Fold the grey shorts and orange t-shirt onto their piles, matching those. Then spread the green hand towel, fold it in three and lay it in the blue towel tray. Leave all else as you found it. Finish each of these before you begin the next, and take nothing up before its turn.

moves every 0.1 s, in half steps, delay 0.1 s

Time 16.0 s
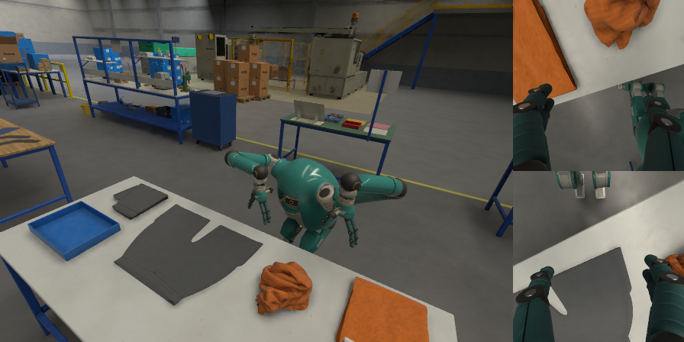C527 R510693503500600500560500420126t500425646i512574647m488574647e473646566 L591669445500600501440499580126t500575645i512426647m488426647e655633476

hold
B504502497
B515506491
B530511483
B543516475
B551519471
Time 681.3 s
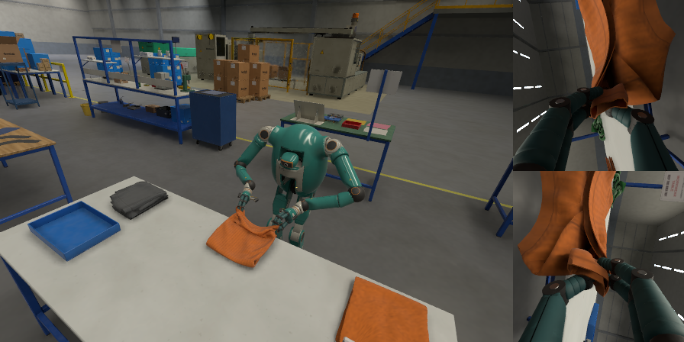C527 R486719544478517404512403480000t500496641i512506645m488505644e479708672 L535719512426517435523597499000t500508645i512498645m488497648e645679536

R505510504501502497500 L499512510
R504508502 L500510507501498502500
R502506503499500498500 L500506504t500471481i500520488m500526484
R501506502t500513492i500487493m500488494e499500503 L499504503t500479487i500512492m500518489
Rt500499500i500499499m500500499 L500504500t500491495i500502498m500505495
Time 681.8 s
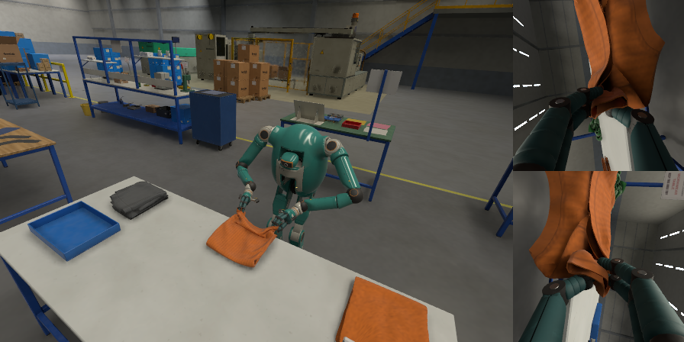C527 R487722545478517404510402480000t500496641i512506645m488505644e481709673 L535722514426517435522598501000t500508645i512498645m488497648e644681537

R500504500t500483504i500514502m500515502 L500504500t500510500i500485501m500487499
Rt500487504i500509502m500510502 L500502500t500504501i500492502m500494499
R500504500t500480504i500517502m500517502 L498502501t500514501i500483502m500485500
Rt500487501m500512501 L500502500t500515501i500483501m500484500
Rt500492500 L500502500i500487500m500487500
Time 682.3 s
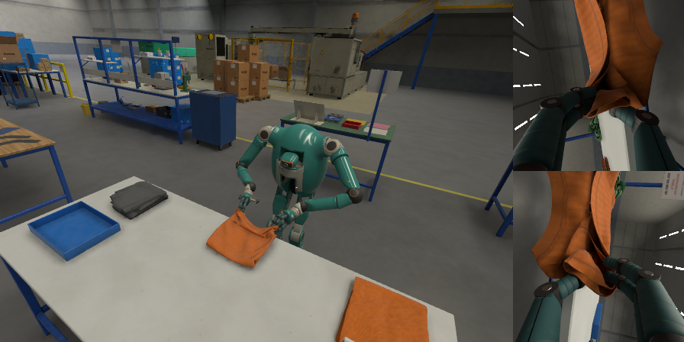C527 R487723545478517404510402480023t500479646i512519647m488519647e481709673 L535723514426517435522598501014t500516645i512485646m488486646e644681537

Rm500504500 Lt500507500
hold
hold
hold
R501500502
R501500506 L504500502
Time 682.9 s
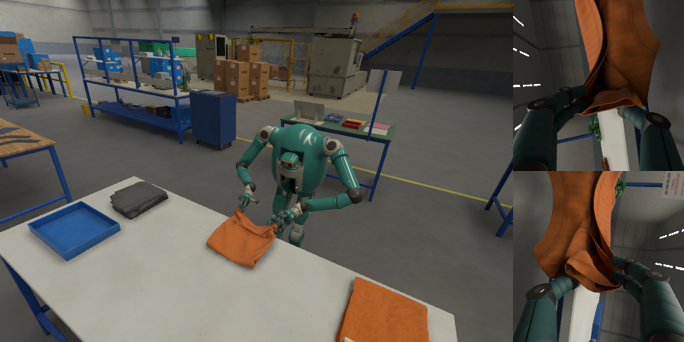C527 R487723545478517404510402480034t500474645i512525647m488525647e481709673 L535723514426517435522598501034t500526645i512475646m488475646e644682537

R502500511 L507500508
R505500516 L513500513
R505500520 L517500516
R507498524 L519500516e513494502
R508500525t500497500i500503500m500503500 L519500519t500503500i500497500m500496500
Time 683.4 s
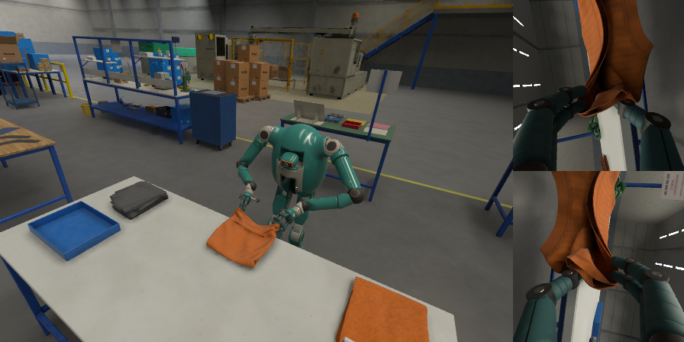C527 R489723550478517404510402480034t500474645i512525647m488525647e482709678 L538723518426517435522598501034t500526645i512475646m488475646e647681538

R508500525497502499500 L519500519499500503500
R507504526493502497500t500496500i500503500m500504500 L520504521500498507500t500504500i500496500m500496500
R508504525491504496500t500494500i500505499m500506500 L520504521499496510500t500506500i500494500m500494500
R507506524489504497500t500496500i500503499m500504500 L520506521497496511500t500504500i500496500m500496500
R506508522489504497500t500493500i500507500m500507500 L519506519497498511500t500507500i500493500m500493500
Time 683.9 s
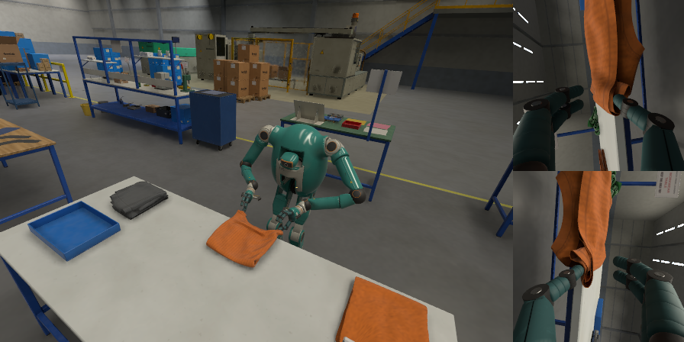C527 R491724557476512404507401486046t500468645i512530646m488531647e492713686 L544724523427512433516599500046t500532645i512469646m488469646e651685542

R504508518491504496500t500497500i500504500m500503500e545514524 L515508517499498510500t500504500i500496500m500496500
R504506514493502497500t500494500i500507500m500506500e534510517 L513506513500498507500t500506500i500494500m500494500
R503506510e528508511 L508506509499498505500
R500504504497502499500e518504506
Re505502501
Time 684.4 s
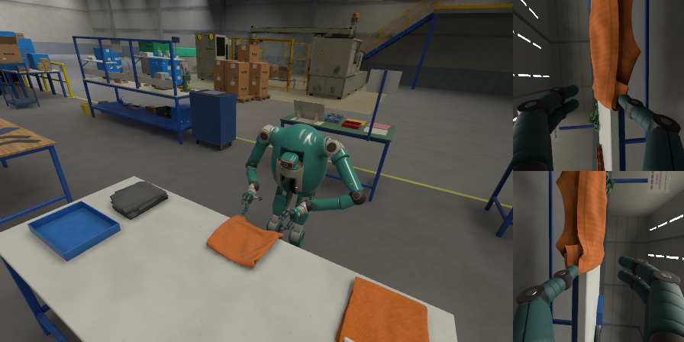C527 R492725560474507404505400492059t500461645i512538646m488537647e500715690 L547725526427507432509600500059t500539645i512463646m488462646e653688545

L500500500
hold
hold
hold
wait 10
R500504500497500499500t500498500i500502500m500502500 L502504499499498503500t500502500i500498500m500498500
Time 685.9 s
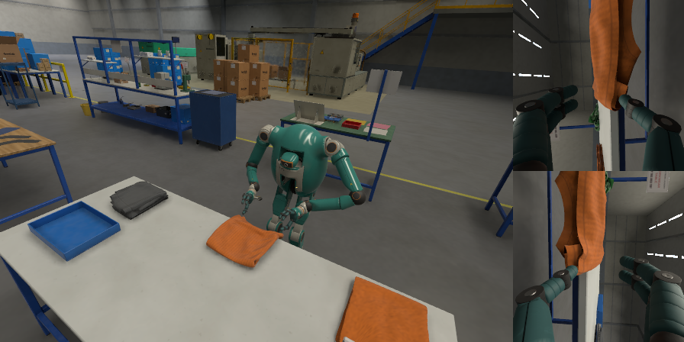C527 R492725560474507404505400492060t500461645i512538646m488538647e500715690 L547725526427507432509600500060t500539645i512462646m488462646e653688545

R500508500493502500500t500496500i500504500m500504500 L502510499498498504500t500504500i500496500m500496500
R499512498488504500500t500494500i500506500m500506500e577520495 L502516499497498507500t500505500i500495500m500495500
R501522497490504499500t500497500i500503500m500503500e585518490 L501518497497496511500t500503500i500497500m500497500
R499536498492504498500t500492500i500508500m500509500e554512488 L501520495496496512500t500507500i500493500m500493500
R501534497489504497500t500498500i500502500m500503500e509504488 L500520496494496513500t500502500i500498500m500498500
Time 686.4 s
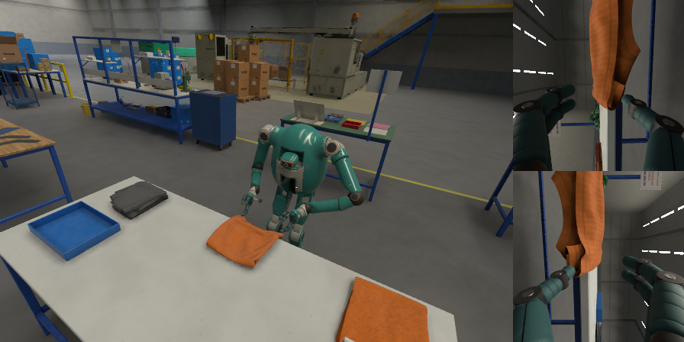C527 R491729559472500404504400499069t500456645i512543646m488542647e516719689 L547728526429500430503600497068t500543645i512458646m488458646e651693548

R503524493486502499500t500490500i500510500m500510500e476500484 L499522494496496512500t500508500i500491500m500492500
R504518491486502499500t500498500i500502500m500502500e460498480 L496518493496496512500t500502500i500498500m500498500
R500522488488502500500t500490500i500510500m500510500e461498475 L495518491494496509500t500508500i500492500m500492500
R495520484489504502500t500498500i500502500m500502500e471500468 L491516489492496507500t500502500i500498500m500498500
R492516479490504503500t500491500i500509500m500509500 L489514486494496506500t500507500i500492500m500492500
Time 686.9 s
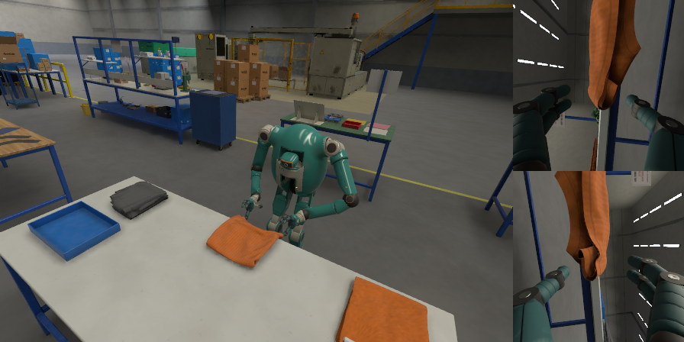C527 R491735557469489406504401511088t500447646i512552647m488552647e508719683 L546733524432489428493599492084t500551646i512450647m488450646e646699552

R492518475492504502500t500499500i500501500m500501500 L488514484496496505500t500501500i500499500m500499500
R492510475495504503500t500493500i500507500m500507500 L487506482496496505500t500506500i500494500m500494500
R490504476497502502500 L485502483496498505500t500504500
R490500476496502500500 L486500481497498502500
R490498476496502500500 L486496481497498502500
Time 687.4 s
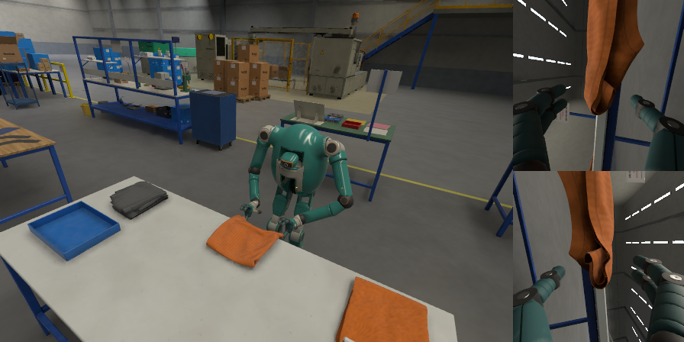C527 R489738551467482407506402517103t500440646i512559647m488559647e505719673 L542735519435482426488598487097t500557646i512444647m488444647e640701553

R491494477 L486492481
R490492480498502501500 L487490482498498501500
R492492484 L489490486498498501500
R495494489 L492492491
R496496493 L496496493
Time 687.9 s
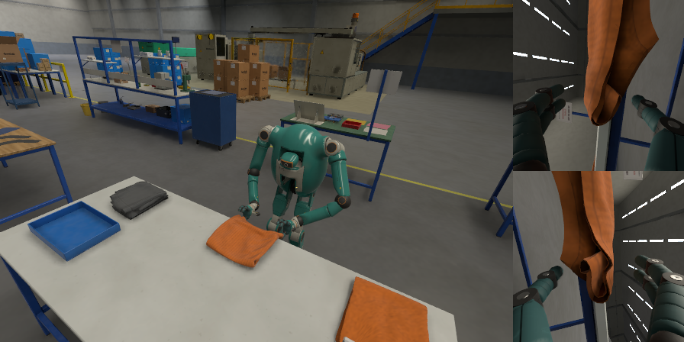C527 R487736545466480408507402519105t500439646i512560647m488560647e504719668 L539733514436480426487598484098t500558646i512443647m488443647e637701552

R499498498
R500500500498500501500
hold
R500500500500500500500
hold
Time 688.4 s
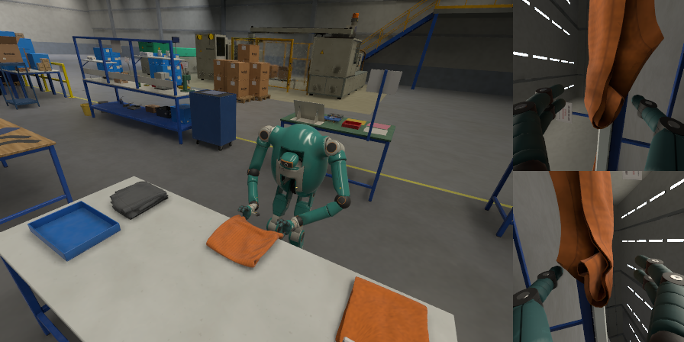C527 R486736545466479408508402520105t500439646i512560647m488560647e504719667 L539733514436480426487598484098t500558646i512443647m488443647e636701552

Rt500501500m500500499 Lt500499500i500501500m500501500
R500498500 L500498500
R499496498t500502500i500498500m500499500 L499498498t500498500i500502500m500502500
R498492497t500504500m500499500 L498496497t500496500i500503500m500503500e496494493
R497490495t500501500i500499500m500498500 L498494497t500499500i500501500m500502500
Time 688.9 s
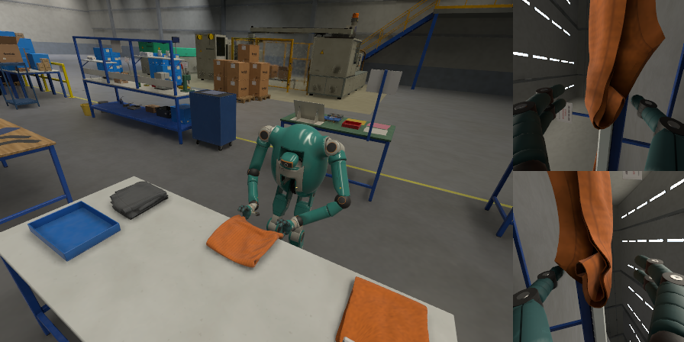C527 R486735545466479408508402519102t500441646i512559647m488560647e504719667 L538732513436480426487598484094t500556646i512445647m488445646e636700551

R499488494t500504501i500497501m500496501 L498490497499500503500t500496500i500504500m500504500
R499486494t500513501i500489501m500488501 L498490497t500487501i500511501m500511501
R497484495502500499500t500503500i500496500m500495500 L497490495500500500500t500497500i500505500m500505500
R498484497t500503499i500496499m500497499e513504506 L498490497t500499500i500504500m500505500
R501484497502500499500t500497499i500498499m500497499 L496488498502500499500t500502499i500503499m500503499
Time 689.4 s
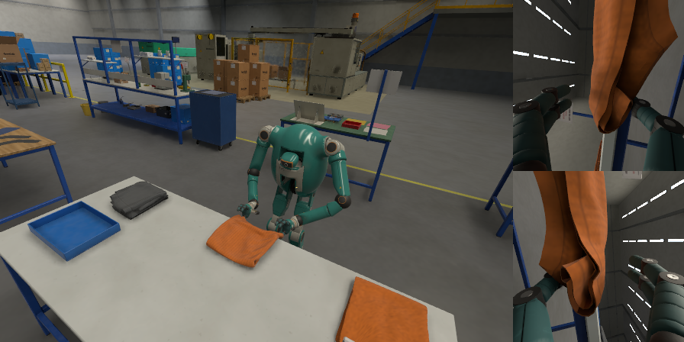C527 R486731543465480408507402519088t500447646i512553647m488552647e505720668 L538729512436479426486598484081t500550646i512452647m488452647e636699550

R501484497502500499500t500502499i500495499m500494499 L499488498503500498500t500497500i500504500m500505500
R499484498502500499500t500509500m500495500 L499488498t500492500i500505500m500505500
R499484498503500498500t500511500i500493500m500493500 L498488497501500497500t500494500i500507500m500507500
R501484497504500500500t500510500i500487500m500489500 L496486498502500496500t500490500i500510500m500505500
R500484496506500499500t500507500i500487500m500488500 L498486497505500497500t500501500i500507500m500507500
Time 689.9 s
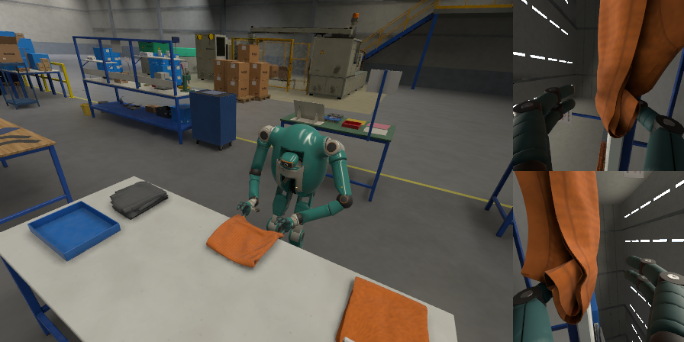C527 R486727542465483408506401515072t500454646i512544646m488543646e509720669 L537727512436483425489599487069t500546646i512460647m488460646e638697549

R499482494505500497500t500495500i500488500m500488500 L498484497505500497500t500502500i500511500m500511500
R500480496505500497500t500502500i500498500m500498500 L495484496505500497500t500491499i500504499m500506499
R500484496506500499500t500516499i500492499m500492499 L495490496504500495500t500477497i500510498m500511498
R498490497t500532496i500484497m500484497 L498492497t500463494i500517496m500517496
R499490498t500542492i500477494m500477494 L499490498500500500500t500458491i500521495m500520495
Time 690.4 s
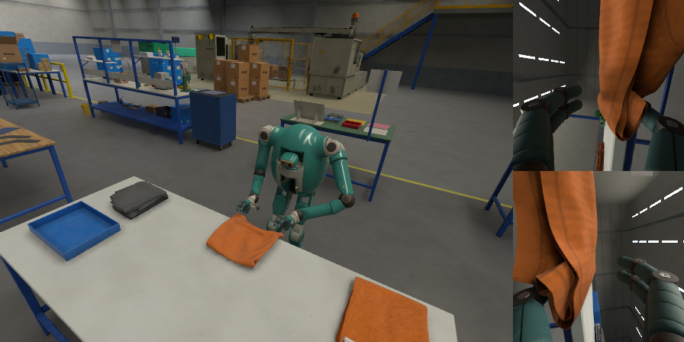C527 R485726541465491407503400508063t500450645i512529646m488529646e517722669 L537726511435490425494600493058t500548645i512473645m488474645e640695547

Rt500542490i500480494m500480494 Lt500458490i500517495m500517495
Rt500542490i500486496m500486496 Lt500458489i500512497m500512497
Rt500543489i500492498m500492498 L500480500t500457488i500507498
Ri500495499m500495499 Lm500504499
Rt500543489i500496500m500496500 Lt500456487i500503499m500503499
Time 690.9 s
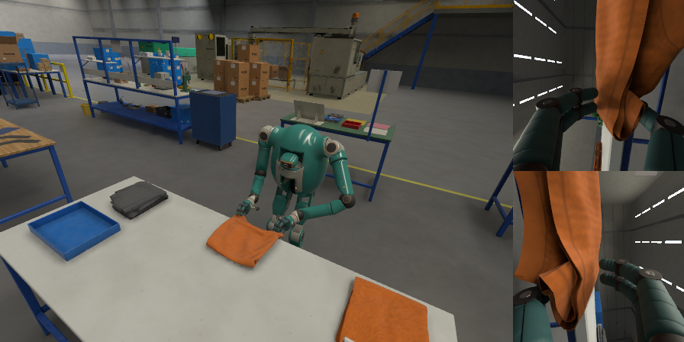C527 R485727541465492407503400507037t500454645i512508640m488507640e518722669 L537726511435492424495600495036t500545645i512492640m488492640e640695547

Rt500544488 Li500502500m500502500
R501476502m500498500 Li500501500
Rt500544488i500498500
Rm500499500 Lt500455487i500501500m500501500
hold
Rt500545488m500499500
Rm500499499
Rt500545487i500499499m500499499
hold
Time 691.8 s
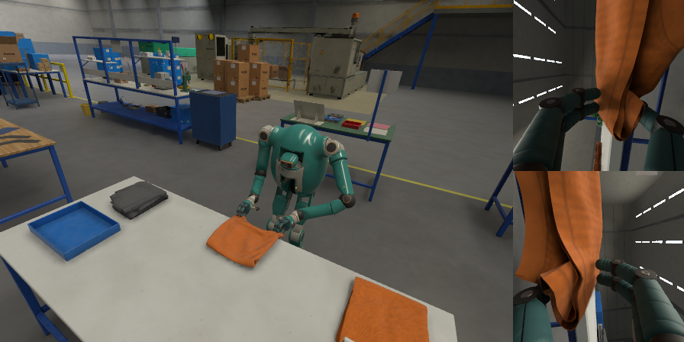C527 R485727541465493407503400507031t500455645i512503639m488503639e518722669 L537726511435493424495600495033t500545645i512495640m488495640e640695547

hold
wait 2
R502472503490502503500t500541489i500500501m500500501 L501480502491500505500t500459488
R503472505489502505500t500536492i500507503m500507503 L500482504488500507500t500464491i500493502m500494502
R504482507489502505500t500518499i500524507m500523507 L501492506488500507500t500482498i500478506m500478506
R505494509489502505500t500506500i500532507m500532507 L504500507490500506500t500494500i500468506m500468506
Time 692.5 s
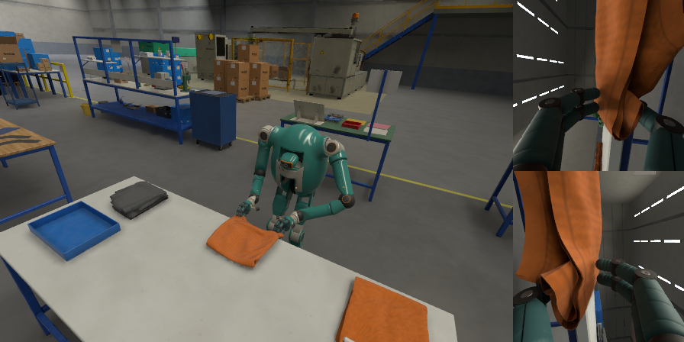C527 R485727542464490407504401510039t500454646i512510642m488510642e515721670 L537727511435489425492599492039t500544645i512488642m488489642e640696548

R506500510t500506500i500529504m500529504 L505504509t500496500i500473504m500472504
R506504510t500510499m500518501 L505508511497500502500t500493500
R507506512t500513500i500508500 L506508513t500491500
R507506512t500507500 L507504512t500493500e504500495
Rt500501500 Lt500499500
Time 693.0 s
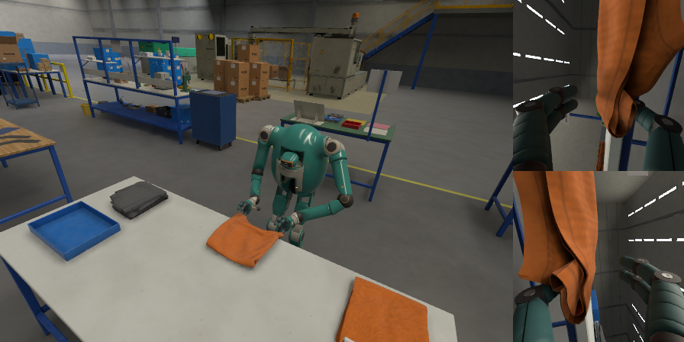C527 R487727544464486408505401513059t500462645i512538647m488538646e512721671 L538727514435485425490599489060t500539646i512462646m488461646e639697549

Rt500498500
hold
Lt500501500
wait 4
R499490498 L499490498
R499488498 L499488498
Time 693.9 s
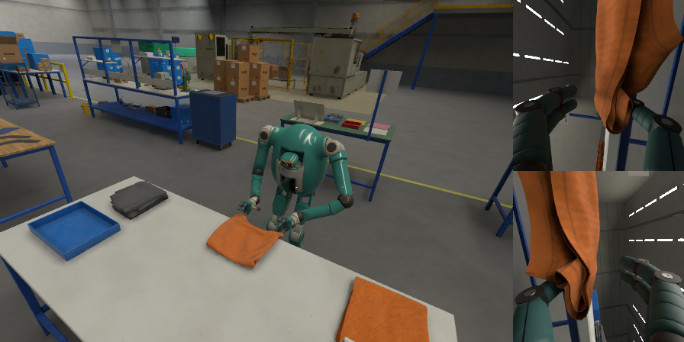C527 R487727544464486408505401513061t500460645i512539647m488539646e513721671 L538728514435485425491599489061t500540645i512462646m488461646e639697549

hold
hold
hold
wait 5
Rt500501500i500499500m500499500 L499494498t500499500m500501500
R499494498t500503500i500497500m500497500 L499492498t500497500i500503500m500503500
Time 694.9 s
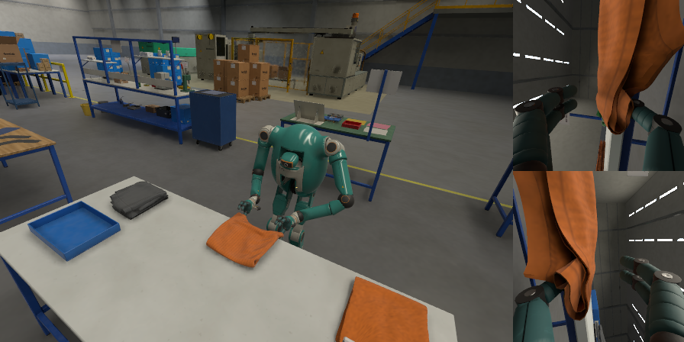C527 R487726544464486408505401513061t500460645i512539647m488539646e513721671 L538727514435485425491599489061t500540645i512462646m488461646e639697548

R499492498500498500500t500507499i500495499m500495499 L499490498502500499500t500493499i500505500m500505500
R499490498t500503500i500497500m500497500 L499490498t500497500i500503500m500503500
R497490499502498499500t500505500i500496500m500496500 L498488497502500499500t500495499i500503500m500504500
R498488497t500514498i500489499m500489499 L498486497502500499500t500487498i500510499m500511499
R500488496502500499500t500504500i500496500m500496500 L498486497503500498500t500496500i500504500m500505500
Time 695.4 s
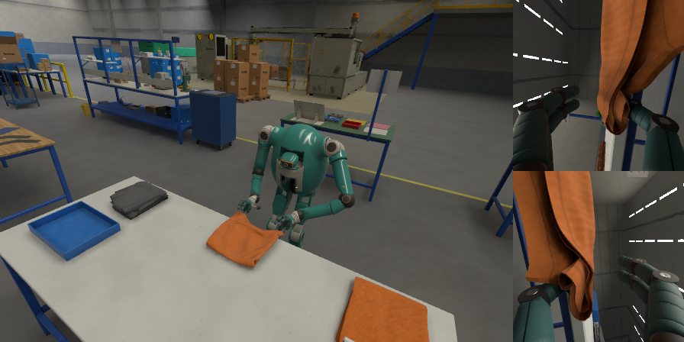C527 R486724544465487407504401512051t500466645i512534646m488534646e514721672 L538724513435487425492599490052t500534645i512466646m488466646e640695547

R498488497504500500500t500508498i500494499m500494499 L500488496503500498500t500496500i500504500m500504500
R498488497t500498501i500499501m500499501 L498488497503500498500t500488497i500510498m500510498
R498490497502500499500t500506500i500496500m500496500 L498490497t500498500i500501500m500501500
R499492498502500499500t500499501i500499501m500499501 L498492497502500499500t500491498i500507499m500507499
R498494501t500505499i500496499m500497499 L499494498t500506502i500498501m500497501
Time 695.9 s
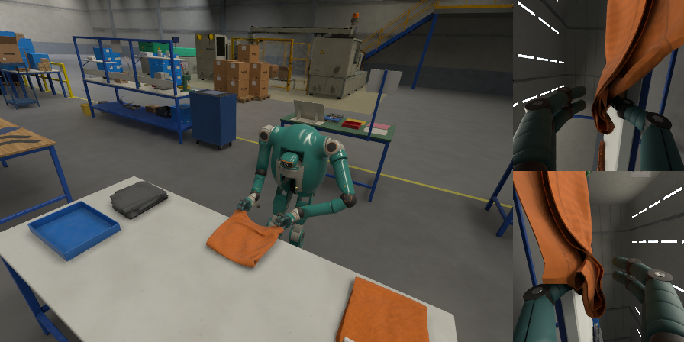C527 R486722543465490407503401509036t500474645i512527646m488527646e521722670 L537722512435490425493600493031t500523643i512475645m488475645e641694546

Rt500497500i500501500m500501500 Lt500505502i500498501m500498501
hold
Rt500497501m500501501
hold
hold
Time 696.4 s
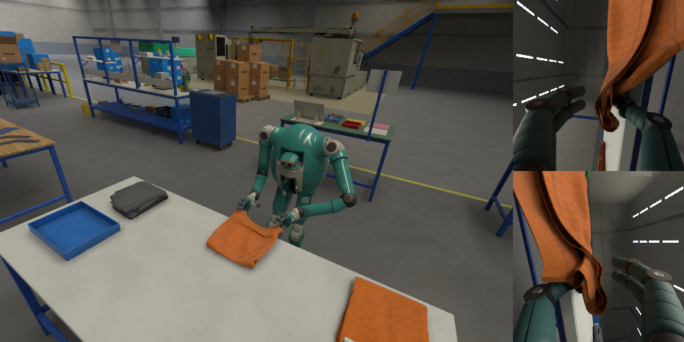C527 R486721543465490407503400509038t500472645i512527646m488527647e522722670 L537721512435491425493600493038t500528646i512473646m488474646e641694546

hold
L500500500
R502502499 L500504500
L501504502
hold
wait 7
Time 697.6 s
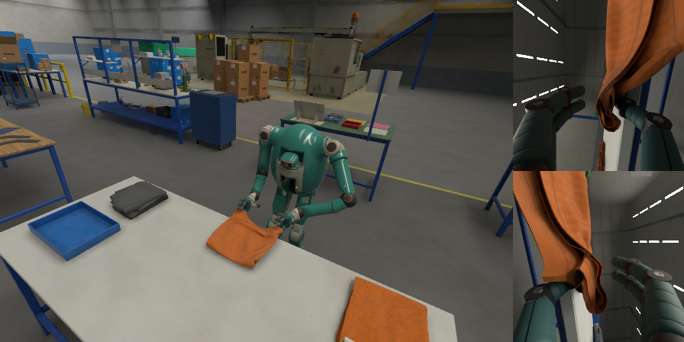C527 R486722543465490407503400509038t500472645i512527646m488527647e521722670 L537722512435491424493600493038t500528646i512473646m488474646e641694546

hold
R499500498502500499500 L499498498499500498500
Rt500501500m500499500 L496498498501500497500t500499500
R499498498502500499500i500499500 L495498496i500501500
R497498499502502499500i500500501 L492498495502500499500i500499500
R498498497504502500500t500504499i500497500m500497499 L491498494502500496500t500496499i500502500m500502500
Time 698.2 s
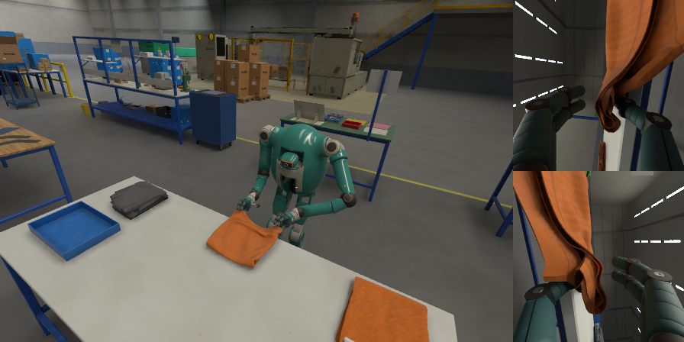C527 R486722542465492407502400508037t500472645i512527646m488526647e525722669 L536721512435492424495600494037t500527646i512473646m488474646e641694546

R498498497504500500500t500501500i500499500m500499500 L491498494502500496500t500499500i500501500m500501500
L497498495t500501500
Rm500501500 Lt500502500
Lt500501500
hold
hold
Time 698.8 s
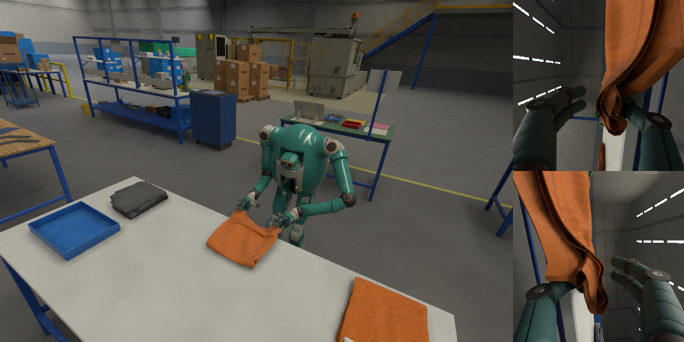C527 R486721542465494407502400506035t500473645i512526647m488526646e531722667 L535721511435494424497600495036t500527645i512474646m488475646e640693545

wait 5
R499500498502500499500e511498495 L496498498502500499500t500498500i500501500m500501500
R498498497503500498500e514498492 L495498496503500498500t500494498i500504499m500504499
R498498497503500498500e509500495 L494498494t500498500i500501500m500501500
R496500498503502498500t500501500i500499500e504502495 L495502496503500498500t500500501
Rt500505500i500495500m500496500 Lt500502501
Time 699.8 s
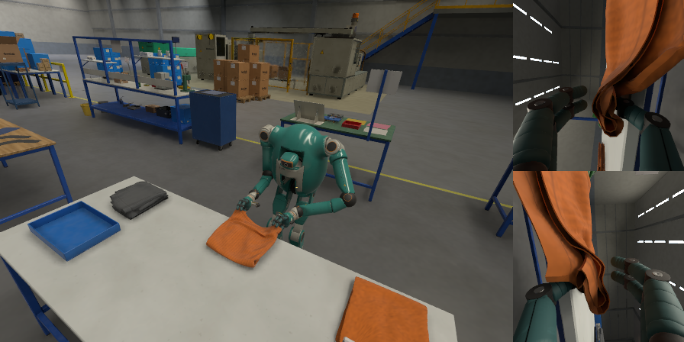C527 R485722542465496406501400504035t500473645i512526647m488526646e533722666 L534721510435496424498600497030t500524645i512476646m488476646e640692544

R499500498502500499500 L499500498t500492498i500506499m500506499
R500506500t500505500i500495500m500496500 L499506498t500496500i500503501m500503501
R500508500t500505500i500495500m500495500 L500508500t500495501i500504501m500505501
R499506498t500505500i500495500m500490500 L500506500t500498501i500509501m500509501
R499506498t500505500i500495500m500494500 L500506500t500496500i500505500m500505500
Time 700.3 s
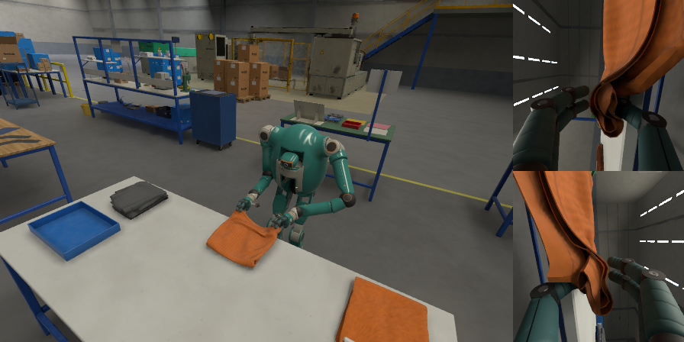C527 R485722541465497406501400503023t500480645i512519647m488520646e533722665 L534722509435497424498600498023t500520646i512479647m488480647e639693545

R500506500t500505500i500495500m500496500 L500506500t500495500i500506500m500506500
R500506500t500505500i500495500m500495500 L500506500t500495500i500506500m500506500
Rt500505500i500495500 L499504498t500495500
Rt500505500i500495500 Lt500495500i500506500m500506500
Rt500505500i500495500m500495500 L500500500t500495500i500506500m500506500
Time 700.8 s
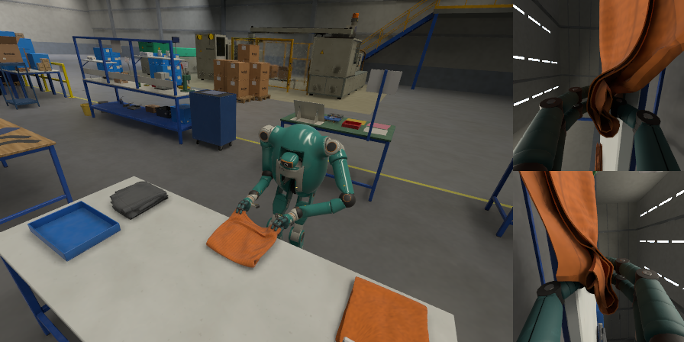C527 R485723541465497406501400503009t500486646i512513647m488512647e532722665 L534724509435497424498600498008t500514646i512488647m488489647e639693545

Rt500506500i500494500m500495500 Lt500494499i500507499m500507499
Rt500507499i500494500m500494500 Lt500493499i500507499m500507499
Rt500502498i500493499m500493499 Lt500498499i500508499m500508499
Rt500502498i500492499m500492499 Lt500493497i500507497m500506497
Ri500491498m500492498 Lt500480490i500517492m500516492
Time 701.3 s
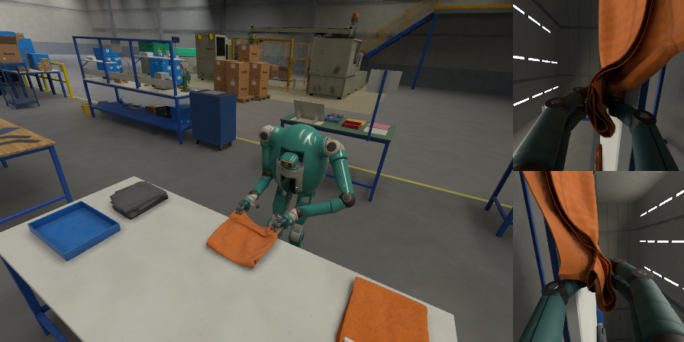C527 R485723541465497406501400503006t500486647i512509648m488510648e532722665 L534723509435497424498600498004t500514647i512491649m488493648e639693545

Ri500492499m500492499 Lt500469483i500524487m500523487
Rt500511496i500492497m500493497 Lt500465479i500527485m500526485
Rt500523489i500484491m500484492 Li500527485
Rt500534481i500475485m500476486
Rt500536478i500474484m500474484
Rm500474485
Rt500535479m500475485
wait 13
R502500499495502503500 L500498500
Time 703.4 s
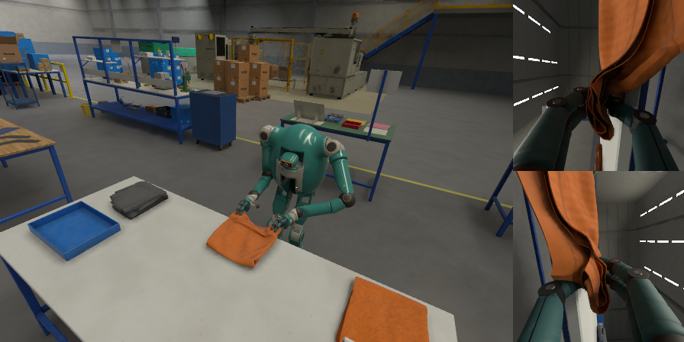C527 R485723541465497406501400503003t500485647i512505647m488505647e532722665 L534723509435497424498600498001t500512646i512492648m488494647e639693545

R502498499491504505500 L500496500498500501500
R500494500485506507500 L500492500497500502500
R500490500482508509500e491500494 L500490500497500502500
R500490500482510509500e486500492 L500488500
R499488498485508507500e488500491 L500486500
